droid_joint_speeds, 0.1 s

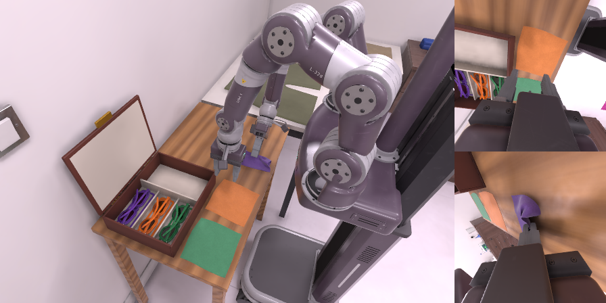R joints 20 33 78 66 68 45 -87, 310 -124 22, 0 70 -71, 0 -71 -70, 3. L joints -13 6 54 102 0 18 -76, 342 121 147, 0 0 -100, -100 0 0, 50. Torso joints 746. Base. Camera 160 667 813, 23 -67 -70, -93 -37 5

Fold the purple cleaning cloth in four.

[-0.04, -0.11, 0.01, 0.09, 0.01, -0.01, 0.04, 0.87, 0.00, 0.00, 0.00, 0.00, 0.00, 0.00, 0.00, 0.46, 0.000, 0.000, 0.000, 0.00]
